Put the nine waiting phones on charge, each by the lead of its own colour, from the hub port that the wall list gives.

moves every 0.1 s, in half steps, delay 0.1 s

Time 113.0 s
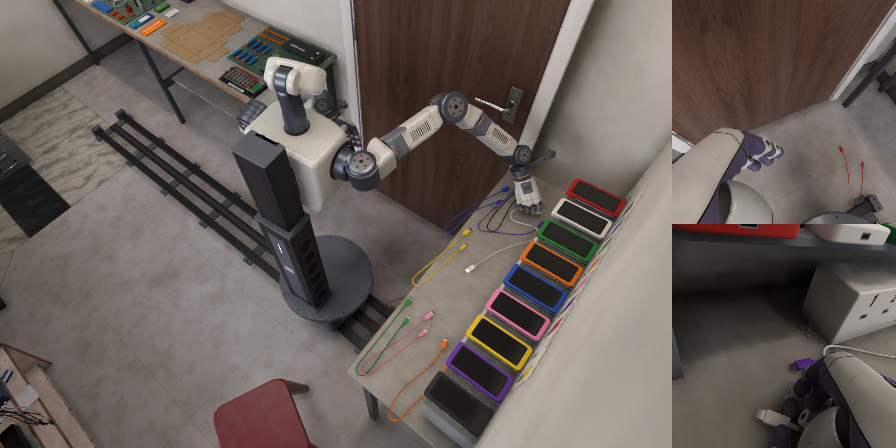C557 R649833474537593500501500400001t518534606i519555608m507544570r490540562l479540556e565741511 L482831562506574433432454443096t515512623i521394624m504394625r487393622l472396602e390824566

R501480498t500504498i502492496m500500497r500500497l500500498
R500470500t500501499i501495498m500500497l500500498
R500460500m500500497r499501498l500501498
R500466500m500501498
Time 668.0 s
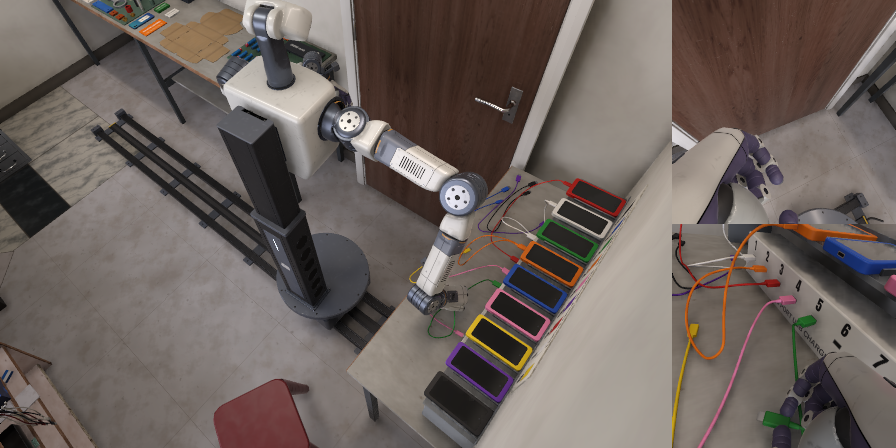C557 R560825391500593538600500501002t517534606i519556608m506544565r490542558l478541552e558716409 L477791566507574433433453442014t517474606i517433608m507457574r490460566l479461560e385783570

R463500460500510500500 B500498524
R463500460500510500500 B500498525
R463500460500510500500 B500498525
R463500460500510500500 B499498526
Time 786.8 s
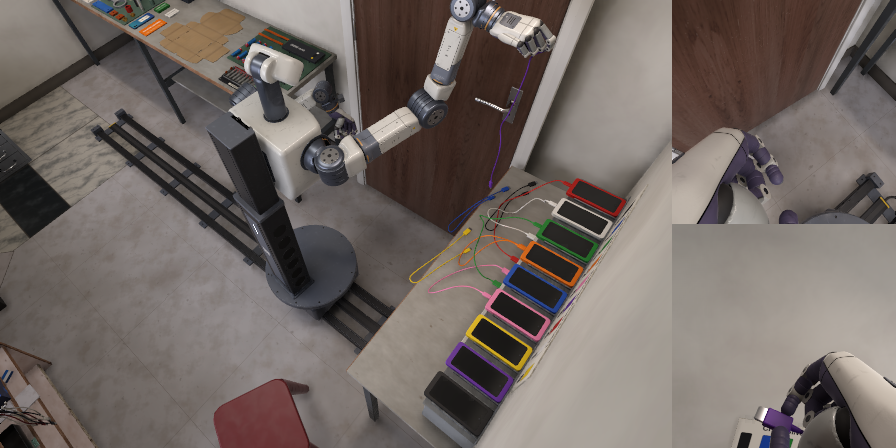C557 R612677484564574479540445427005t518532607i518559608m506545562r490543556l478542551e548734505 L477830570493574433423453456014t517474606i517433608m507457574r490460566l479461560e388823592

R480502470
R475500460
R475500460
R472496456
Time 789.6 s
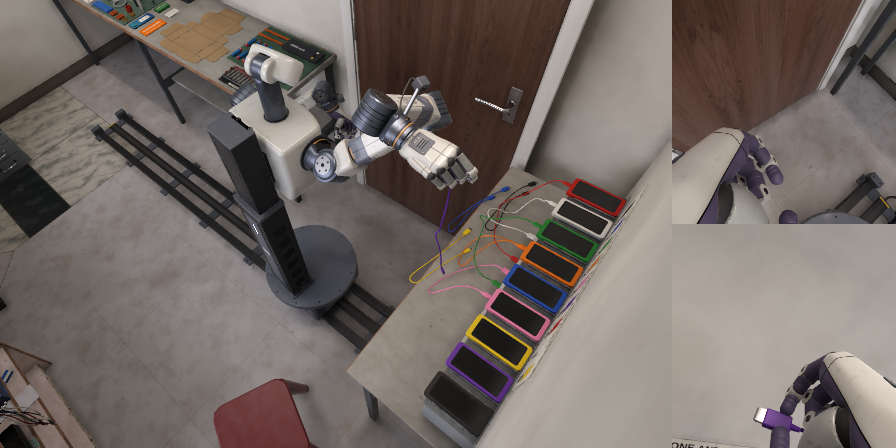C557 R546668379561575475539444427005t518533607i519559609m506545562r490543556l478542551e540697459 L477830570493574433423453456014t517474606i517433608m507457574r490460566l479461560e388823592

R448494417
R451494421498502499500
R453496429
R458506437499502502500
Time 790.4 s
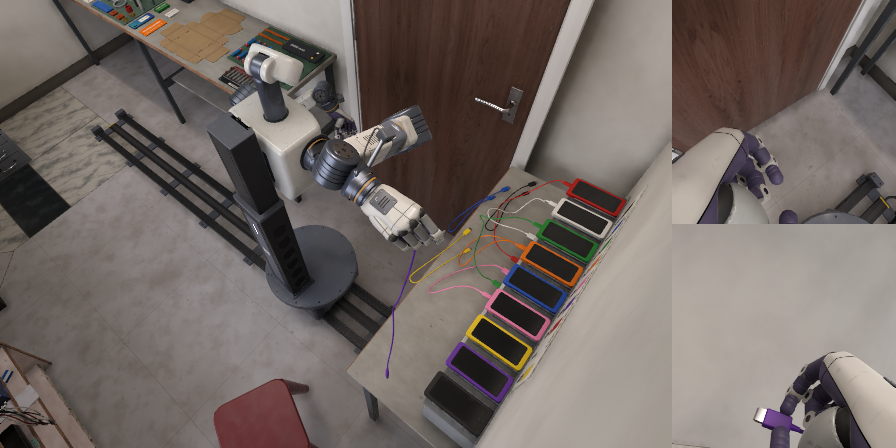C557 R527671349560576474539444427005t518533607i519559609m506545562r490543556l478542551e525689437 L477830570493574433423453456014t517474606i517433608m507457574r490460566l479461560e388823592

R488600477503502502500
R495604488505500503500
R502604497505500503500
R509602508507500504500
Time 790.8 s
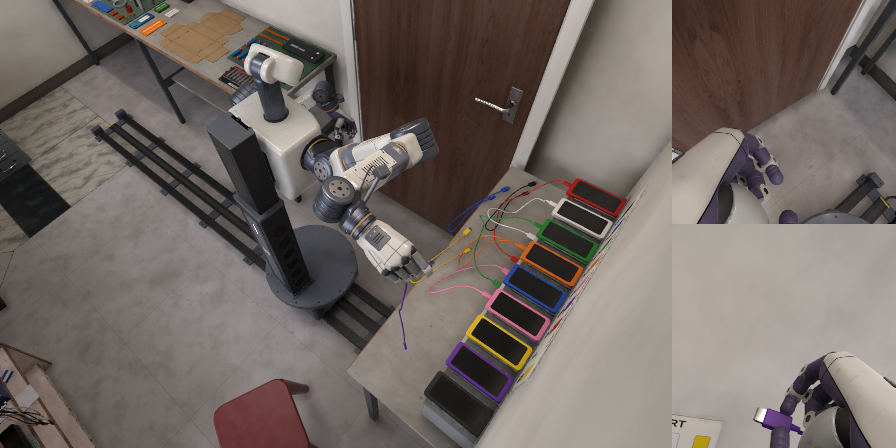C557 R525691344559577475538446425005t518533607i519559609m506545562r490543556l478542551e530695433 L477830570493574433423453456014t517474606i517433608m507457574r490460566l479461560e388823592

R515600518509500505500
R524592527510500506500
R527586534512500507500
R533582540515502506500
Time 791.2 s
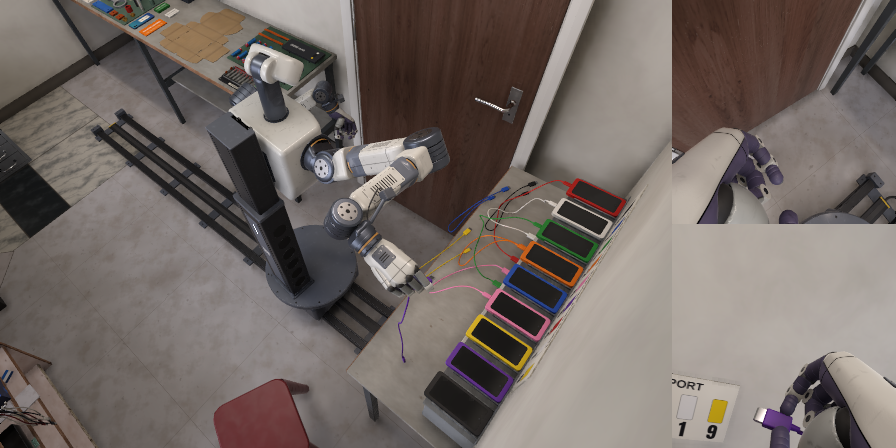C557 R528712347557580479540451422005t518533607i519559609m506545562r490543556l478542551e538705435 L477830570493574433423453456014t517474606i517433608m507457574r490460566l479461560e388823592

R535578543515506506500
R538574550513510505500
R541572553513514505500
R543572557513516505500
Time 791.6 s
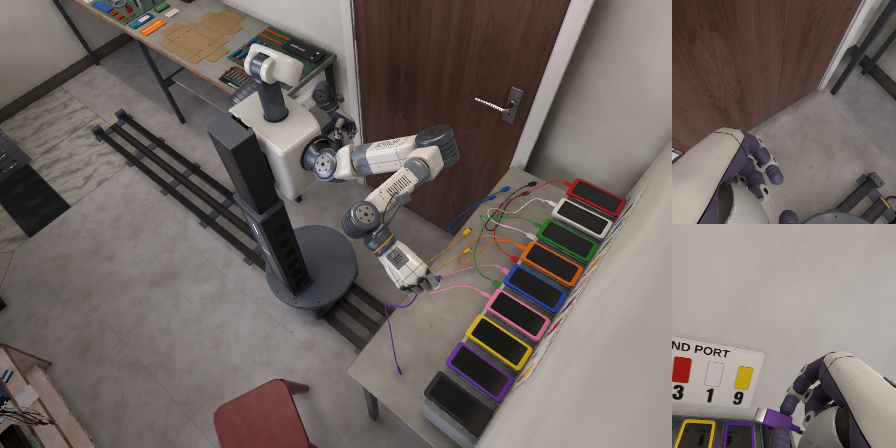C557 R535729356553584485538461416005t518533607i519559609m506545562r490543556l478542551e546712445 L477830570493574433423453456014t517474606i517433608m507457574r490460566l479461560e388823592

R545570558513518505500
R544570560513522505500
R544570560513524505500
R543570562514524503500
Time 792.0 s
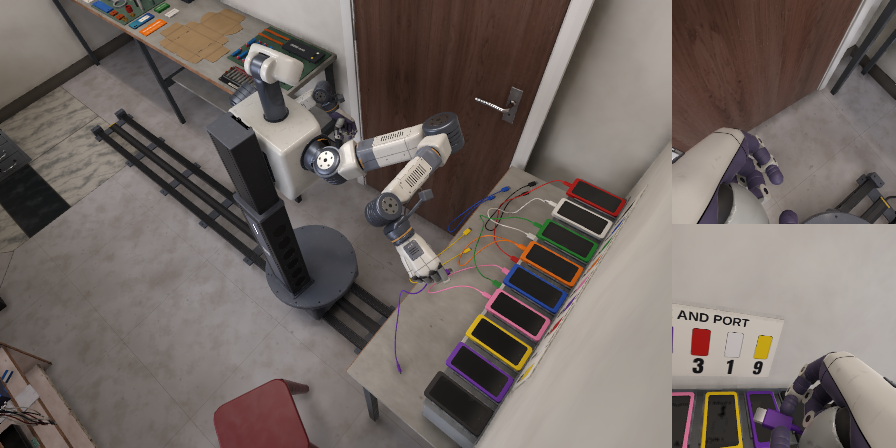C557 R543744368548587486527470409005t518533607i519559609m506545562r490543556l478542551e553720465 L477830570493574433423453456014t517474606i517433608m507457574r490460566l479461560e388823592

R543572562514526503500
R541574561512530503500
R539576561513534501500
R535576559513536501500
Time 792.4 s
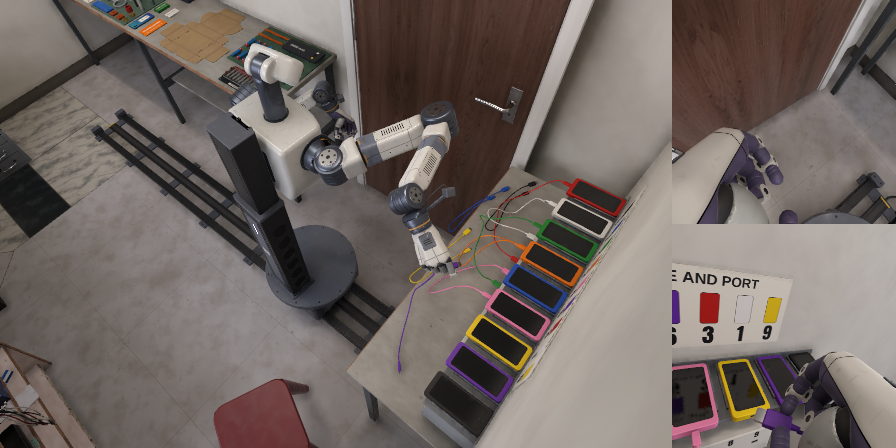C557 R552759381543589485509479403005t518533607i519559609m506545562r490543556l478542551e554731488 L477830570493574433423453456014t517474606i517433608m507457574r490460566l479461560e388823592

R533574556512536500500e473566591
R528572551510538499500
R524572546510538499500
R523572541511538497500
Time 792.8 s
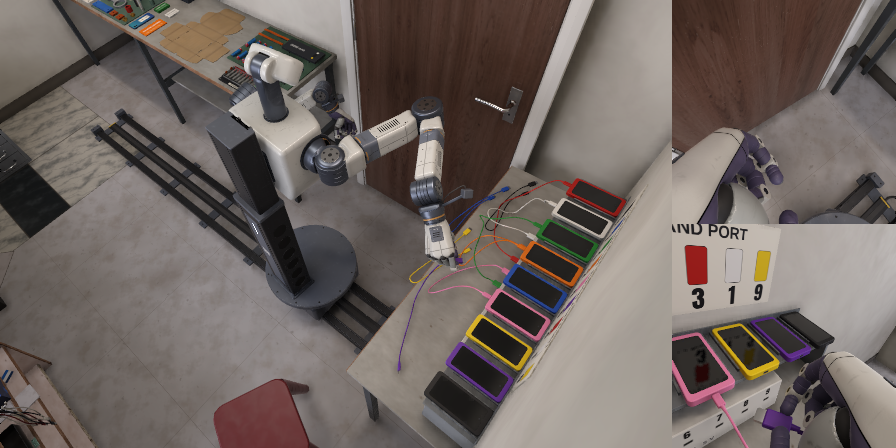C557 R559777394539590481480488403005t518533607i519559609m506545562r490543556l478542551e547746510 L477830570493574433423453456014t517474606i517433608m507457574r490460566l479461560e388823592

R522576538511538497500
R523580532508540498500
R525586526508540498500
R524592511505538499500
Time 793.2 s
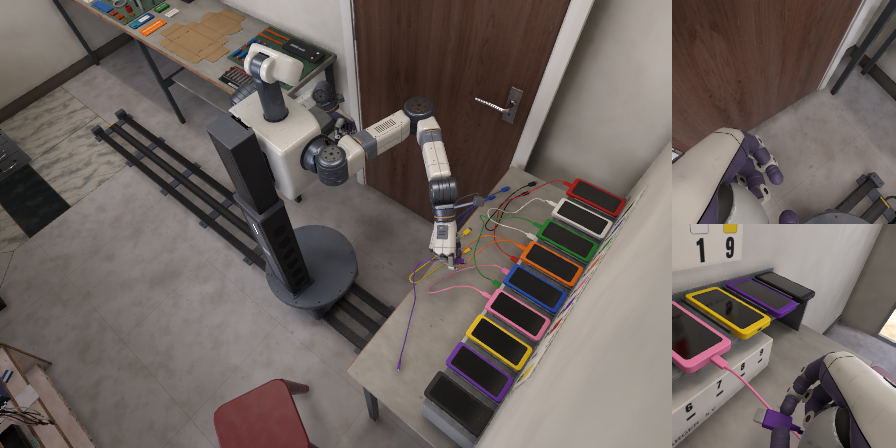C557 R563791401535591477457494410005t518533607i519559609m506545562r490543556l478542551e543753516 L477830570493574433423453456014t517474606i517433608m507457574r490460566l479461560e388823592

R524596495504536498500
R531596478501530498500
R540586467501522498500
R545568461
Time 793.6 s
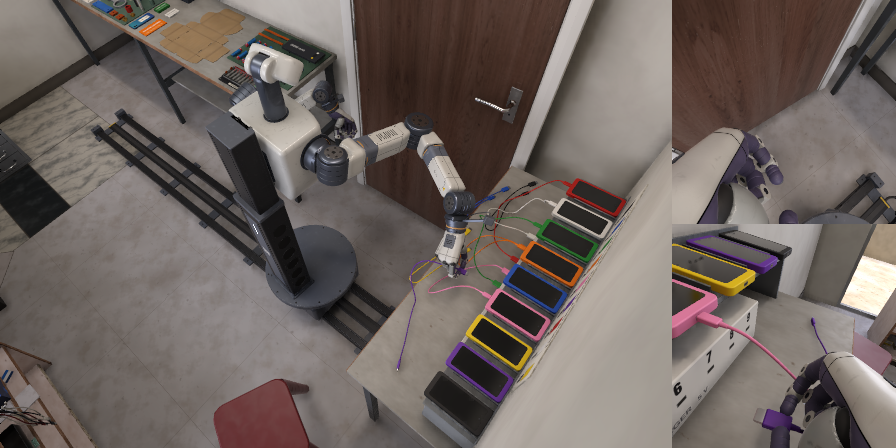C557 R568811400529591471436496423005t518533607i519559609m506545562r490543556l478542551e543769513 L477830570493574433423453456014t517474606i517433608m507457574r490460566l479461560e388823592

R542548462500504500500
R526526475
R509508492
hold
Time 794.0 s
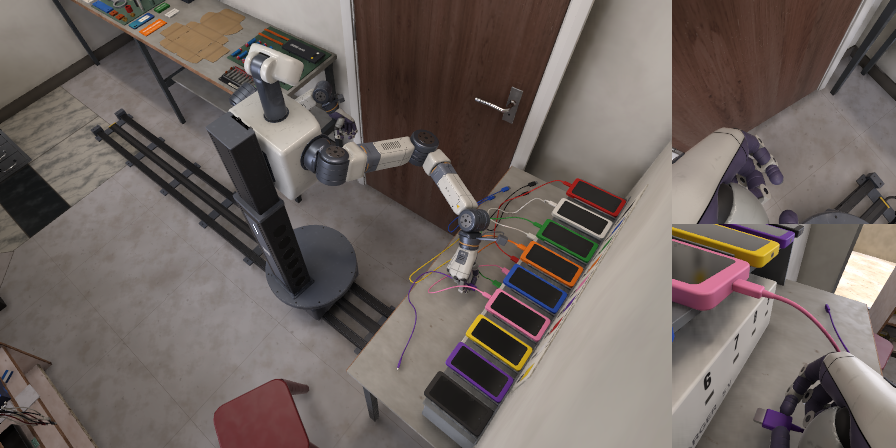C557 R576822393527591470432496427005t518533607i519559609m506545562r490543556l478542551e546776503 L478830570493574433423453456014t517474606i517433608m507457574r490460566l479461560e388823591

hold
hold
hold
hold
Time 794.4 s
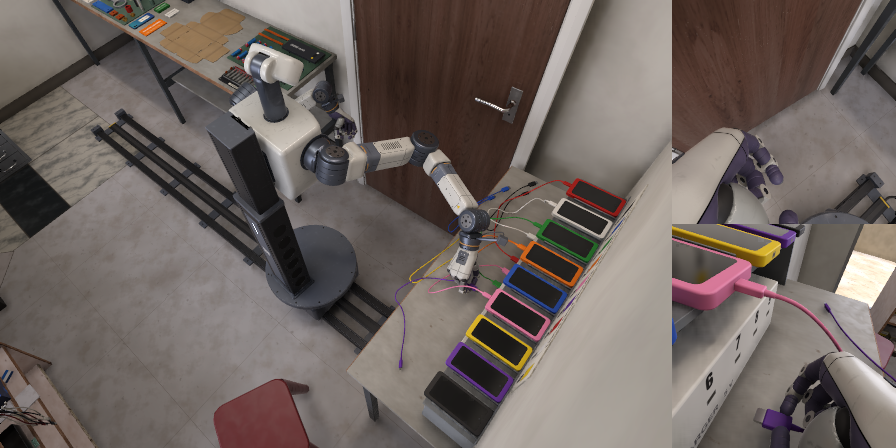C557 R576822393528591470432497427005t518533607i519559609m506545562r490543556l478542551e546776503 L477830570493574433423453456014t517474606i517433608m507457574r490460566l479461560e388823591

hold
hold
hold
hold
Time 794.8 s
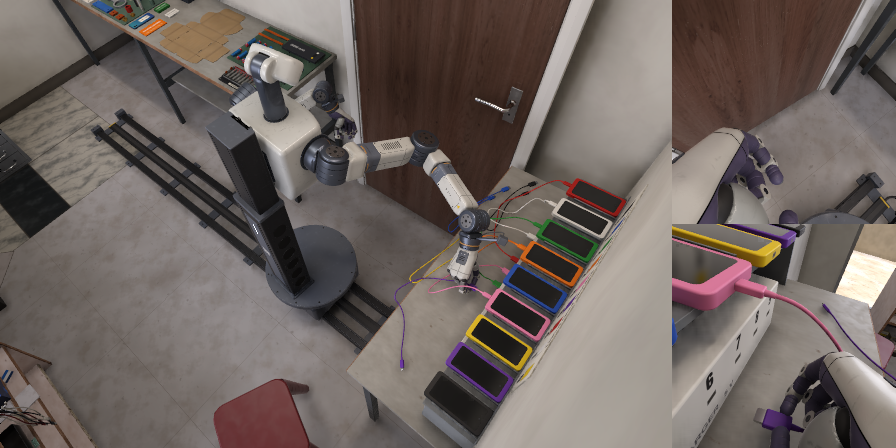C557 R576822393528591470432497427005t518533607i519559609m506545562r490543556l478542551e546776503 L477830570493574433423453456014t517474606i517433608m507457574r490460566l479461560e388823592

hold
hold
hold
hold
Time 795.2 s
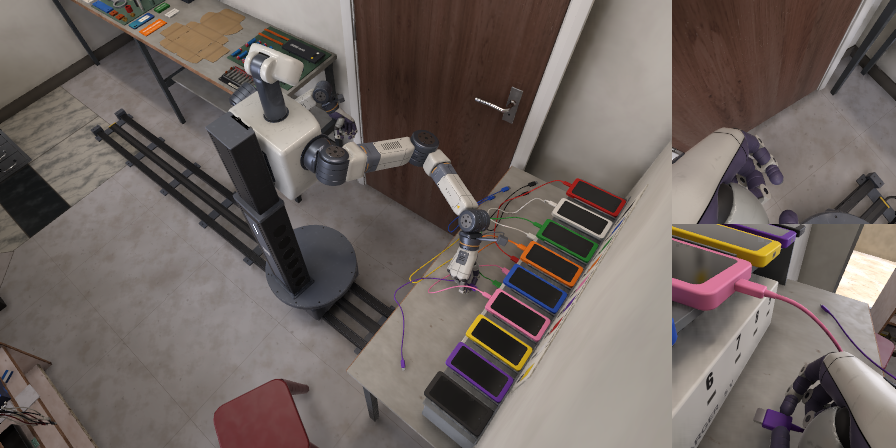C557 R576822393528591470432497427005t518533607i519559609m506545562r490543556l478542551e546776503 L477830570493574433423453456014t517474606i517433608m507457574r490460566l479461560e388823591

hold
hold
hold
hold
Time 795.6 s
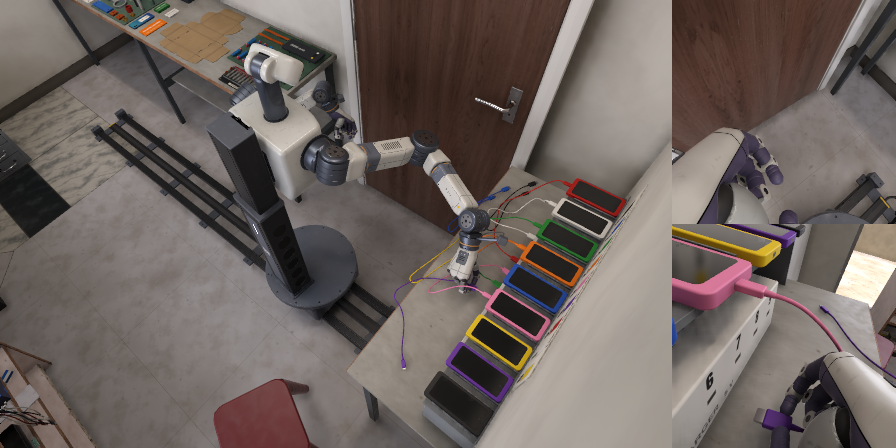C557 R576822393528591470432497427005t518533607i519559609m506545562r490543556l478542551e546776503 L477830570493574433423453456014t517474606i517433608m507457574r490460566l479461560e388823591

hold
hold
hold
R519500483501502498500
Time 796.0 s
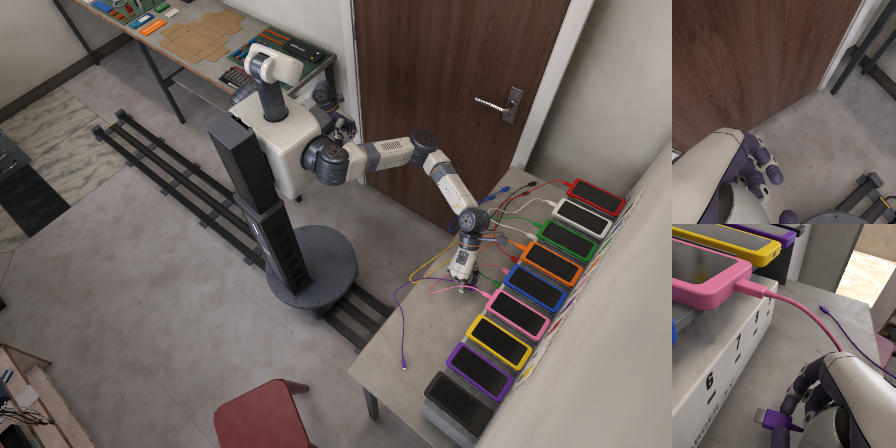C557 R576822393528591470432497427005t518533607i519559609m506545562r490543556l478542551e546776503 L477830570493574433423453456014t517474606i517433608m507457574r490460566l479461560e388823591

R537498468e521494459
R539498465500502500500e520494456
R530500476500502500500
R516500488
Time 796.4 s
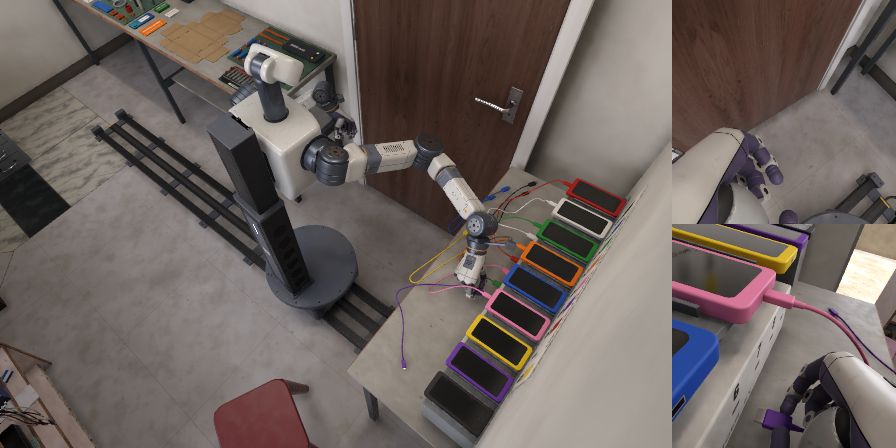C557 R582822389528591470431497427005t518533607i519559609m506545562r490543556l478542551e549776497 L477830570493574433423453456014t517474606i517433608m507457574r490460566l479461560e388823592

R505500496
hold
hold
hold
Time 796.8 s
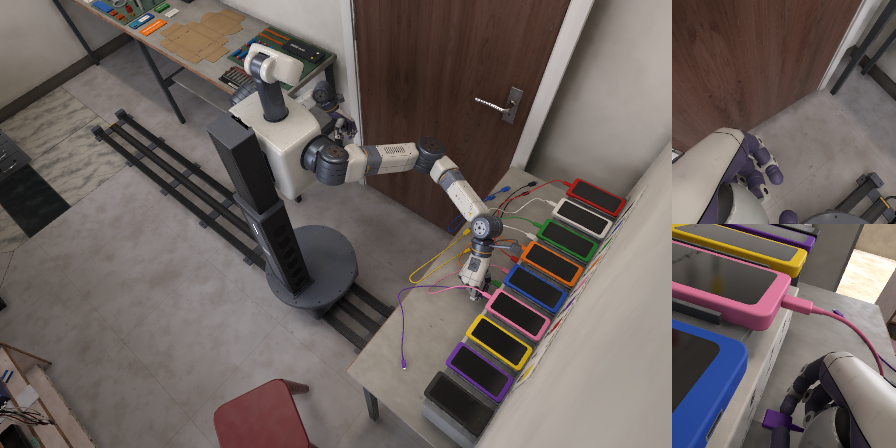C557 R584821387528591470431497428005t518533607i519559609m506545562r490543556l478542551e550776494 L477830570493574433423453456014t517474606i517433608m507457574r490460566l479461560e388823591

hold
R502498501
R503498499
R505500499
R505500496
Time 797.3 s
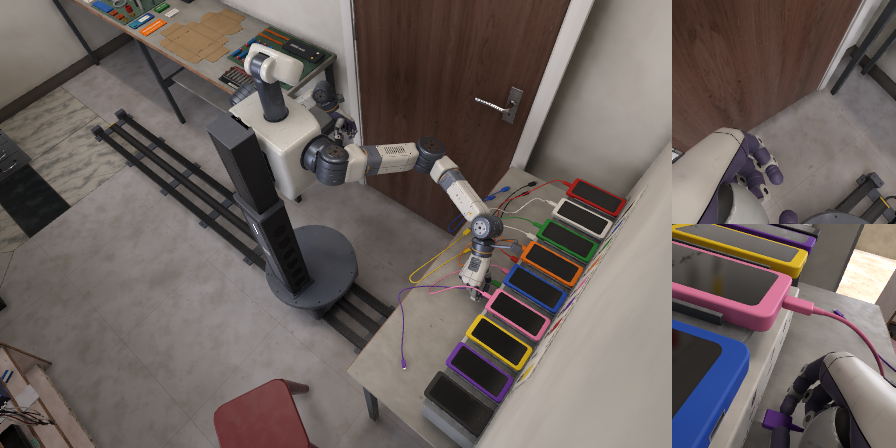C557 R584821387528591470431497428005t518533607i519559609m506545562r490543556l478542551e550776494 L477830570493574433423453456014t517474606i517433608m507457574r490460566l479461560e388823592

R505500496
R505500496
R504500498
hold
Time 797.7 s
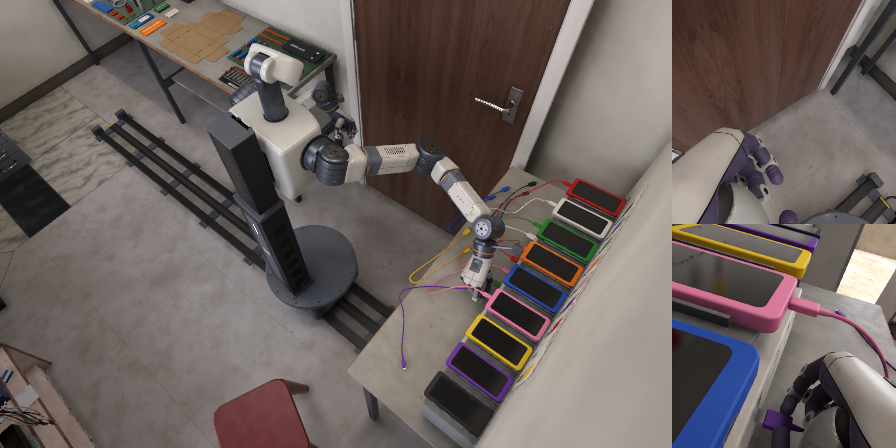C557 R585821386528591470431497428005t518533607i519559609m506545562r490543556l478542551e550776493 L477830570493574433423453456014t517474606i517433608m507457574r490460566l479461560e388823592

Rt502508496
hold
hold
hold
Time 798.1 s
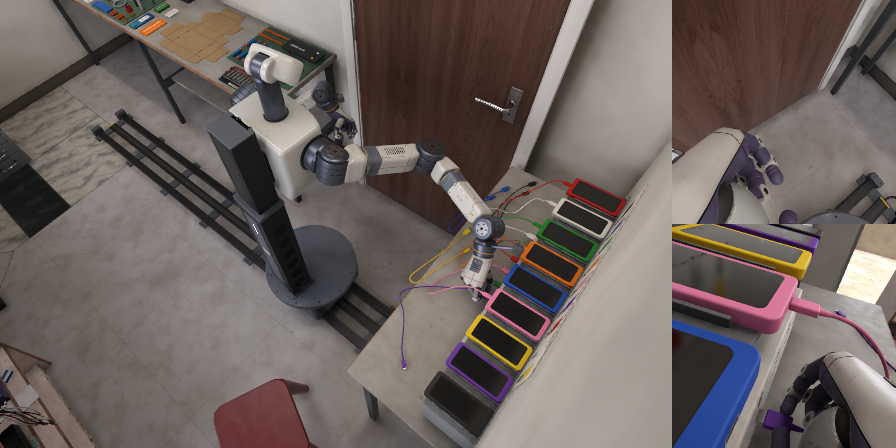C557 R585821386528591470431497428005t518533607i519559609m506545562r490543556l478542551e550776493 L477830570493574433423453456014t517474606i517433608m507457574r490460566l479461560e388823592

hold
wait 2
R504500498
Rt502516491i502485490m500499502r500500501l501499501
R506500497t503525483i505477482r500500502
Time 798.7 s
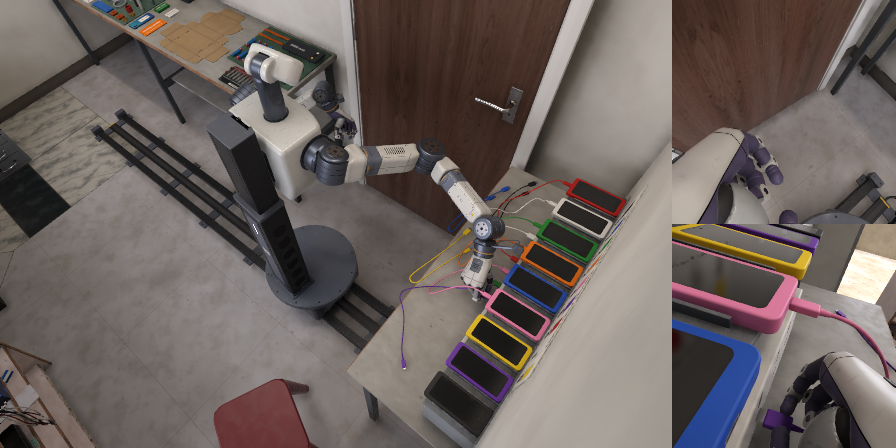C557 R585821386528591470431497428005t519533607i519559609m506545562r490543556l478542551e550776493 L477830570493574433423453456014t517474606i517433608m507457574r490460566l479461560e388823592

R507500495t504530478i506472476m500500501r499500501
R510500494
R511500493t505531477i507471475r500500499l500501499
R508502493t505530477m500500499
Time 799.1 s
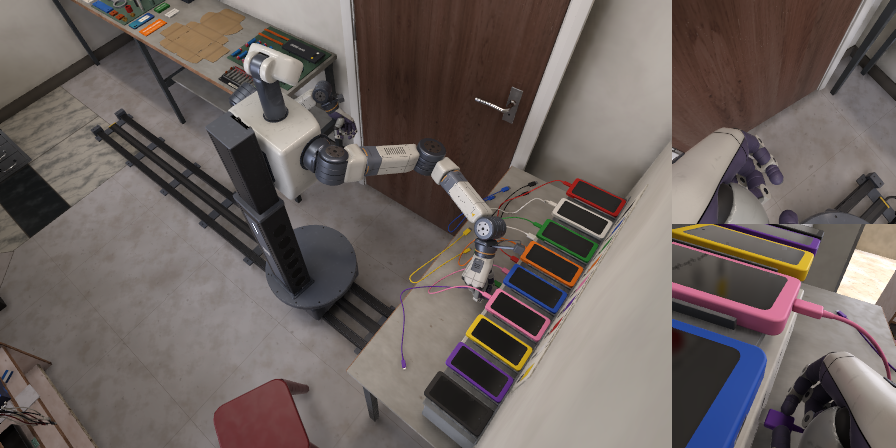C557 R586821386528591470431497428004t518534607i518560609m506545564r490543557l479541552e550776492 L477830570493574433423453456014t517474606i517433608m507457574r490460566l479461560e388823592

hold
hold
hold
R507504495
R509504492
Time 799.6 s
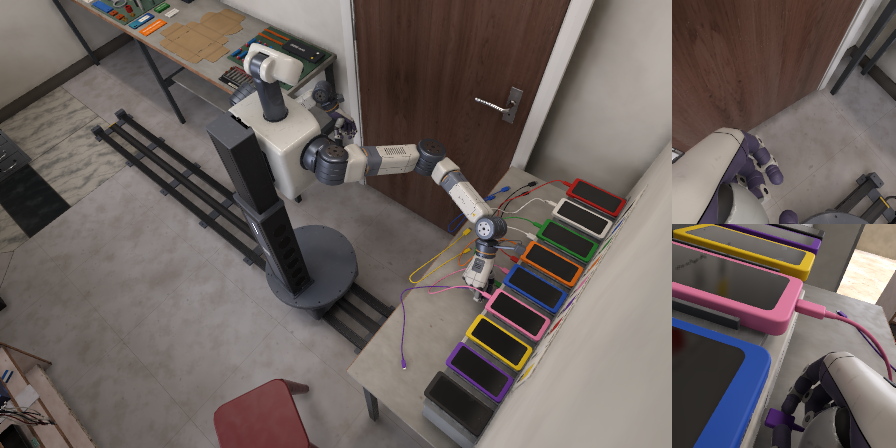C557 R587821386528591470431497428003t518534606i518561609m506545563r490543556l478542551e550776492 L477830570493574433423453456014t517474606i517433608m507457574r490460566l479461560e388823592

R511504488
R514504487
R513504489
Rt505528479i508469474
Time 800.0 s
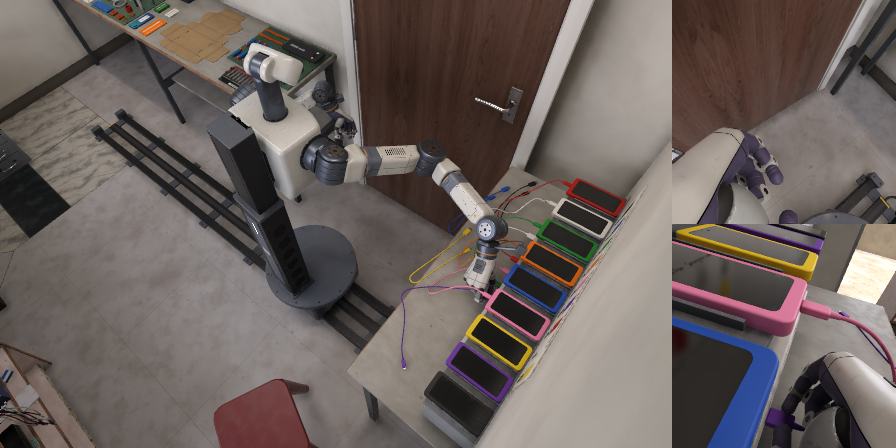C557 R587821385528591470431497428003t517535606i518561609m506545563r490543556l478542551e551776490 L477830570493574433423453456014t517474606i517433608m507457574r490460566l479461560e388823592

R509502492
R509502492500500500500
hold
R508502493t504522486i506474482
R503500495t502508496i502490495
R497500498t500499500i500501500
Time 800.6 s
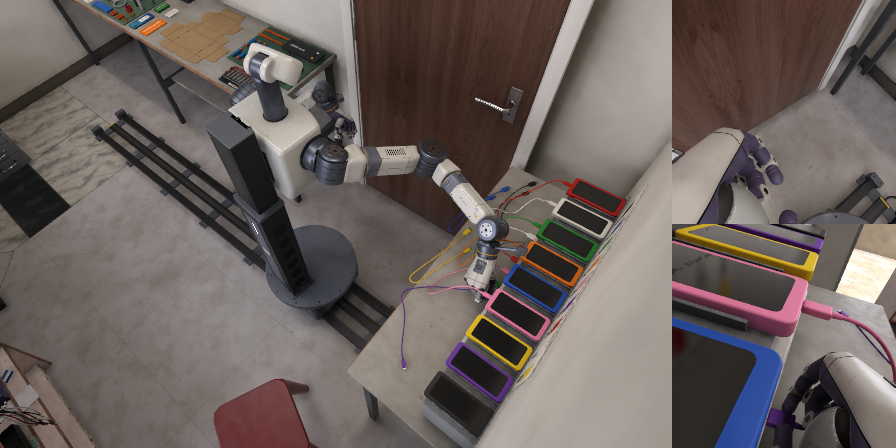C557 R588821385528591470430497428003t517535606i518561609m506545563r490543556l478542551e551776490 L477830570493574433423453456014t517474606i517433608m507457574r490460566l479461560e388823592

R496500500500500500500t500497500i500504500
Rt500495501i499506500
Rt500491501i499507499m500499505r500499502l500498504
Ri500504499m500498507r500498506l500499503
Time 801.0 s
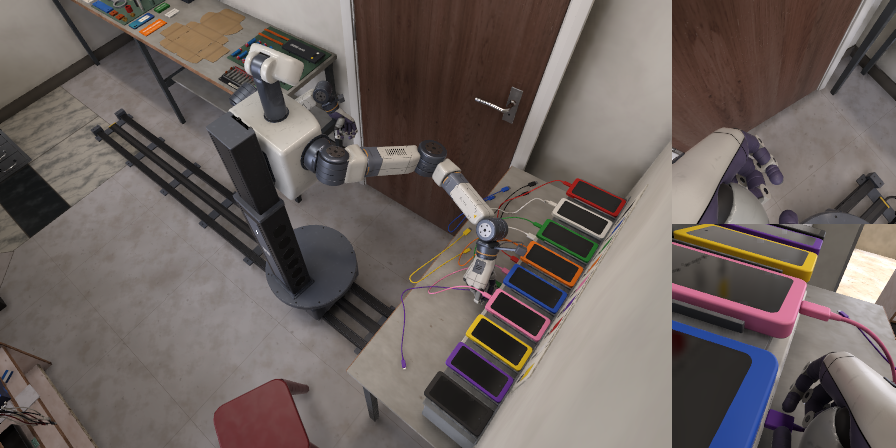C557 R587821385528591470430497428008t517532606i518564609m506545563r490543556l478542551e551776491 L478830570493574433423453456014t517474606i517433608m507457574r490460566l479461560e388823591

R494498506t500497500m500499509r500500505l501498506
R489494512m500500506r500499503l500500503
R483490518i500499499m500501504r500500502l500500503
R477488519r500500502l500500502
